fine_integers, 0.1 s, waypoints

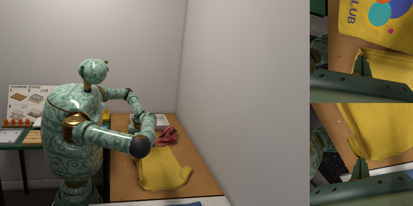R 378 -85 158, -12 -2 -99, 99 0 -12, 2. L 328 216 62, -17 -3 -99, 98 12 -17, 2. Base. Camera 357 -1231 878, 6 94 -34, 100 -4 7
37763,-8473,15757,-21622,-21759,1555,179,32784,21620,6227,-20001,-22732,2019,175,0,0,0

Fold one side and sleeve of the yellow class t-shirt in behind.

41699,-7827,15622,-21629,-21702,1546,0,33892,21752,6323,-19838,-22717,2195,41,-15,39,-5
